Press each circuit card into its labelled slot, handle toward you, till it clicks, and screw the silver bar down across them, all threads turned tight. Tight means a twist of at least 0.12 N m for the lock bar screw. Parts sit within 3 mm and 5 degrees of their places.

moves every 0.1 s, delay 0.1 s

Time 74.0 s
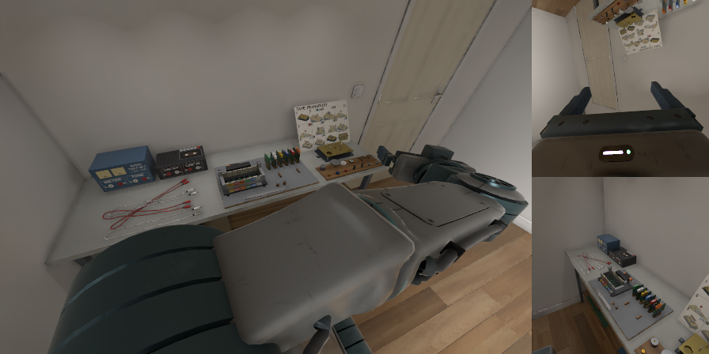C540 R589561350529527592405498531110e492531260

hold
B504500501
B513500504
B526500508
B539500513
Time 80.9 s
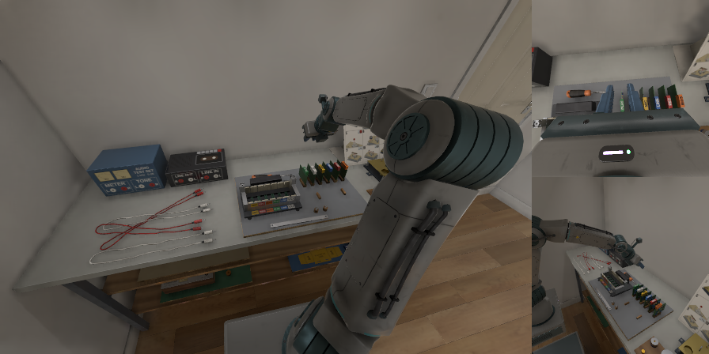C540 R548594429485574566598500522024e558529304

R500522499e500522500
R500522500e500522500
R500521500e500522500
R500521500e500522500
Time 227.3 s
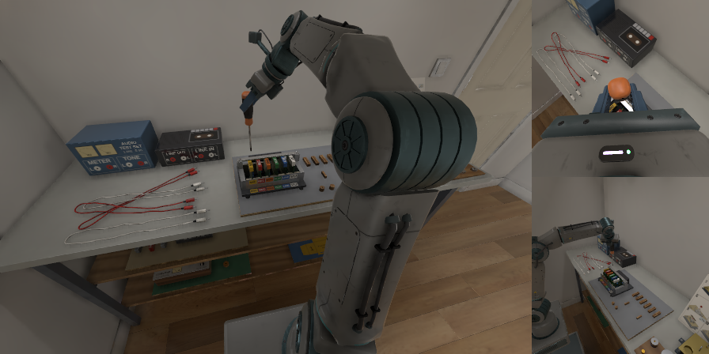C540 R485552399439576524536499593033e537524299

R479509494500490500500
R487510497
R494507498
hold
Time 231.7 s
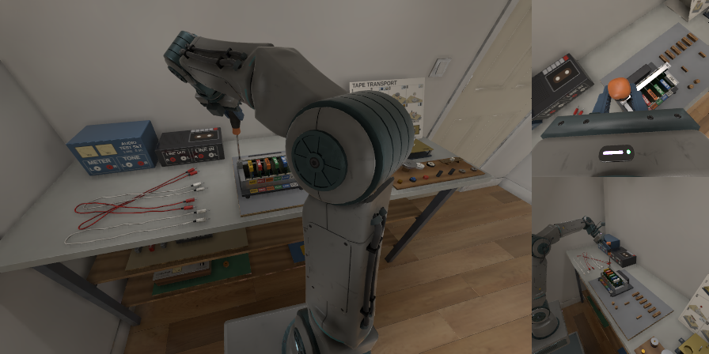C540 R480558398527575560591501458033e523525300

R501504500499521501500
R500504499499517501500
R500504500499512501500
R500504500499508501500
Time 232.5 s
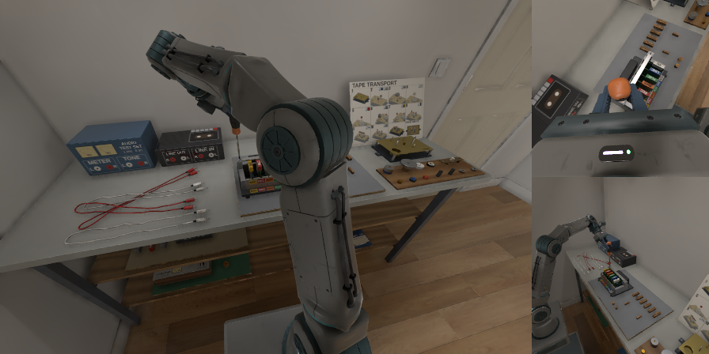C540 R481559398545575548573500431033e516529309

R500504500499508501500
R500504500499508501500
R500504500499508501500
R500504500499509501500e496507512
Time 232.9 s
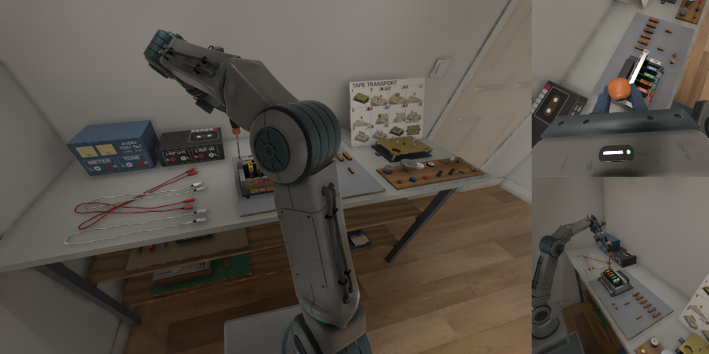C540 R481559398549576543566500425033e513531312

R500504500499508501500
R500500500500499500500
hold
hold
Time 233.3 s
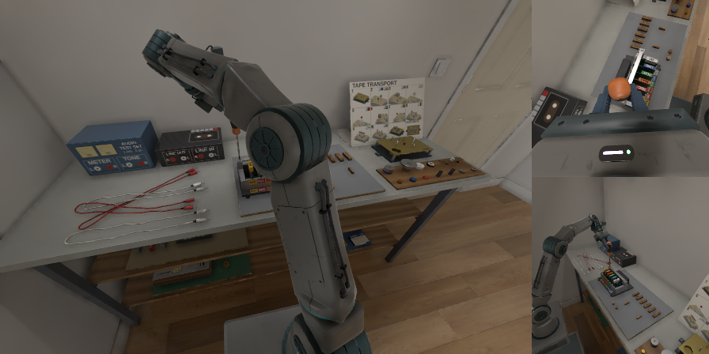C540 R481559398551576541562500422033e513532314

hold
hold
R500498500
R500496500499499500500
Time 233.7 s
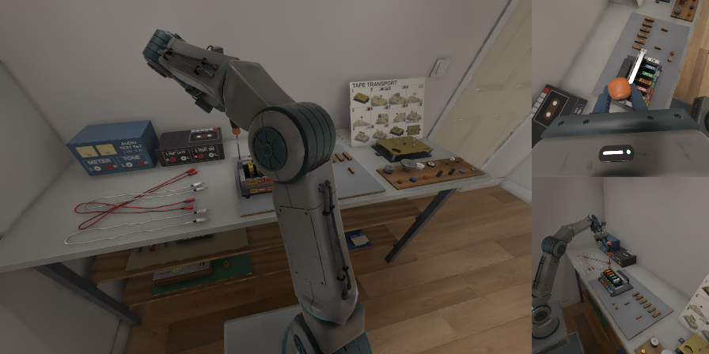C540 R481559398550575542564500423033e513532313

R500492500496496497500
R500490500492491493500
R501490501487484489500
R502493503482479486500
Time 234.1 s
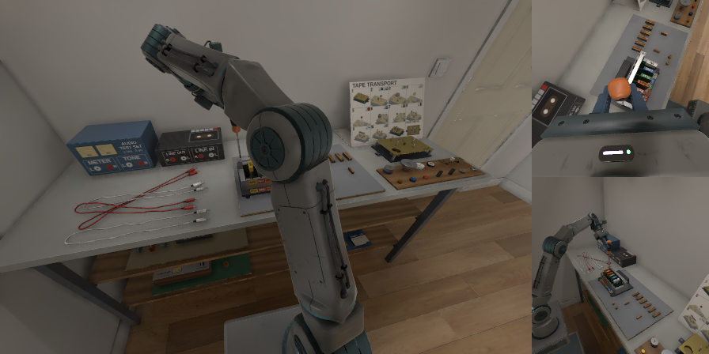C540 R481556398551576541570491429033e512533315

R506499508479476484500
R507507513477475483500
R510514517477475484500
R511518520477476485500
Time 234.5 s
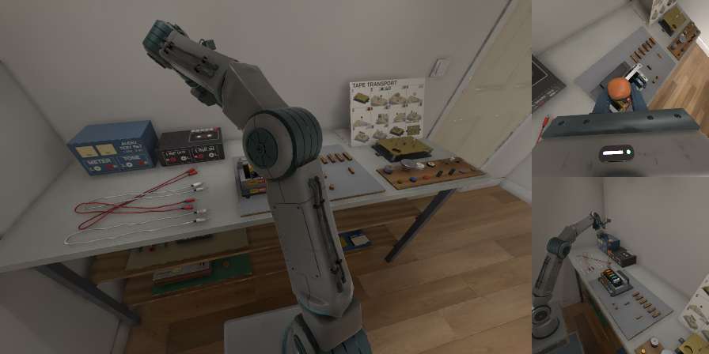C540 R483556402555575536583457463033e510536321

R512521521477476485500
R512524522476476485500
R512525521476475486500
R512526521475476487500
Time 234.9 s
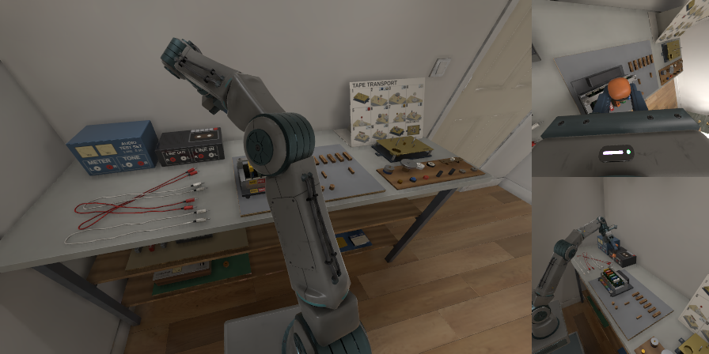C540 R488565410559574531576436508033e510542328

R512527521475476487500
R511527522475476487500
R511527522475476488500
R511527521474476488500
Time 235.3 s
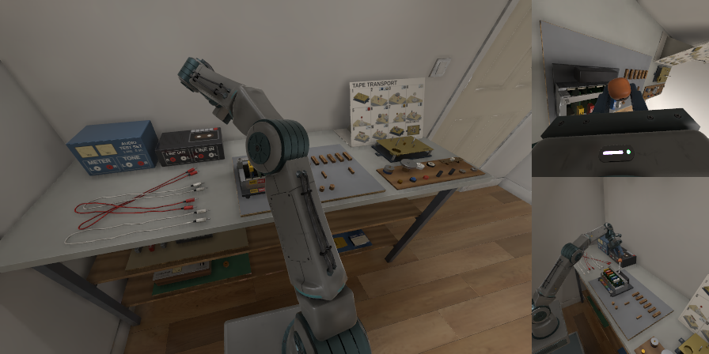C540 R492575418562574527558434548033e510547334

R510529520474476489500
R510532518474476489500
R509534515474476490500
R507536511473476490500
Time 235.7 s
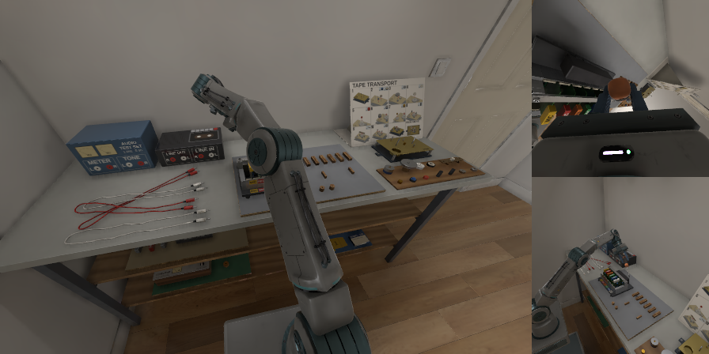C540 R497588427566572521521455587033e509556344

R504535506472477490500
R502533503473478491500
R501530501478482493500
R501528500485487496500e505509508
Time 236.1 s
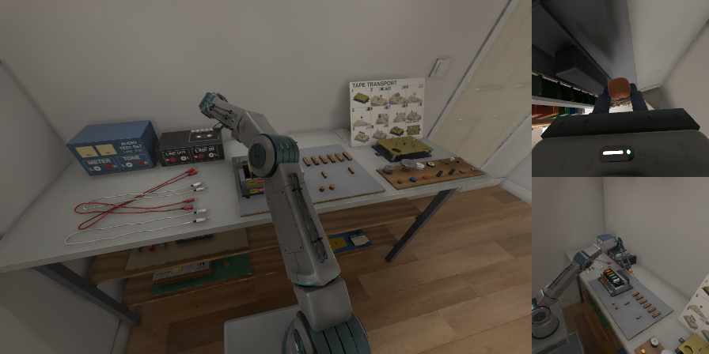C540 R498602429569571516488490599033e509562348

R500525499492493498500
R500524500
R500520500
R500517499
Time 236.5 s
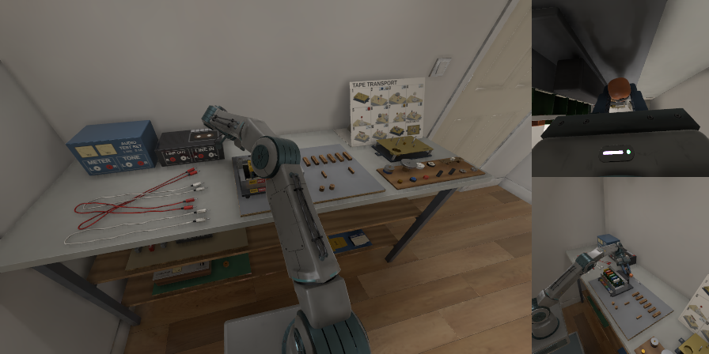C540 R498611429569570515479500598033e510564350

R500513500
R500510500
R501507500
R501505500
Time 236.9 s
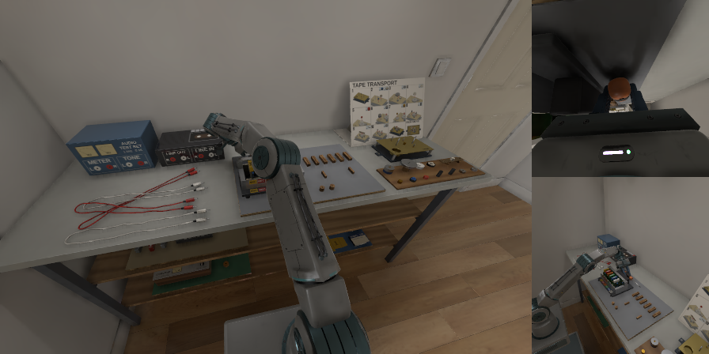C540 R498618429569570515479500598033e511565351

R500504500
R500504500
hold
hold
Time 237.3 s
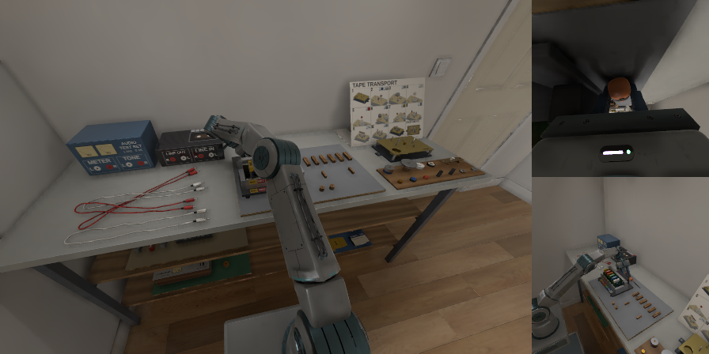C540 R499619429570570515479500598033e511566351

R500501500500500500510
hold
hold
R500500500
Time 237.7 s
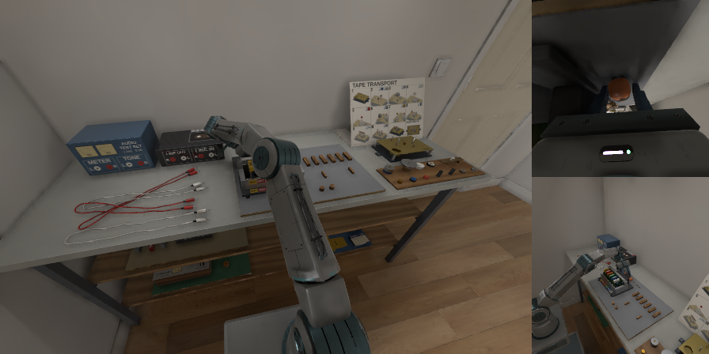C540 R499619429570570515479500598043e511566351

R500499500
R500492500
R500482499
R500467498
R501455495
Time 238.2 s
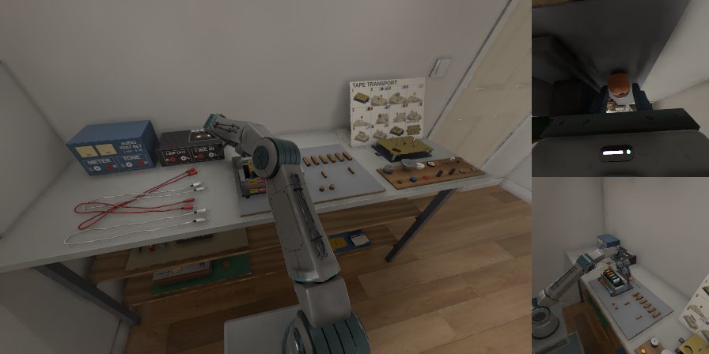C540 R499616429570570515479500598043e511565350

R503449489
R505449482500500500507
R507451478e510474482
R507455477e508474480
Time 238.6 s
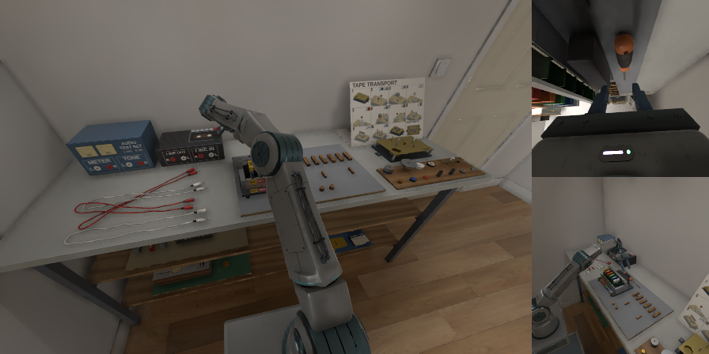C540 R500595424569570515479500598050e512555343

R505465481e503479482
R503476486e500485486
R501489493
hold
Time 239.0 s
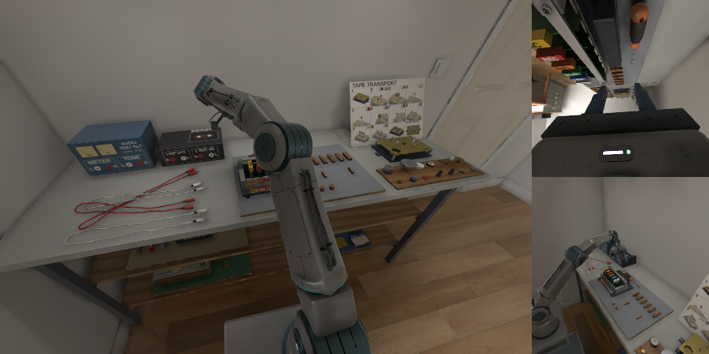C540 R501583418569570516478500598050e513549338

hold
hold
hold
hold
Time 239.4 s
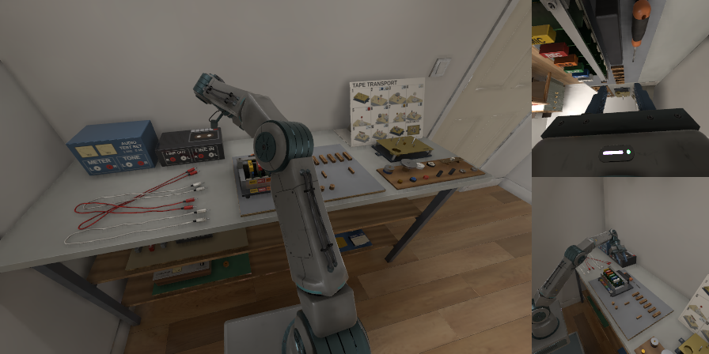C540 R502582417570570515479500598050e513548337

hold
hold
hold
hold
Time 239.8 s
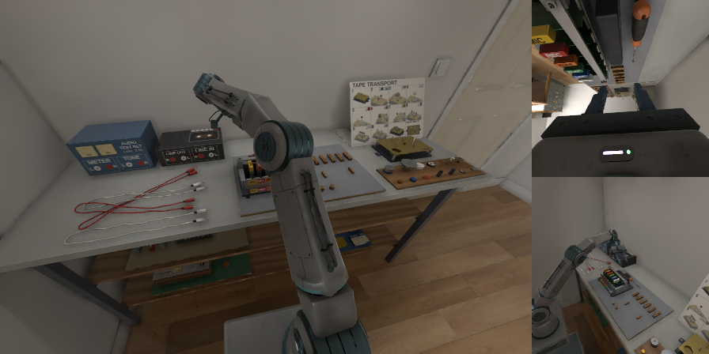C540 R502582417570570515479500598050e513548337

done
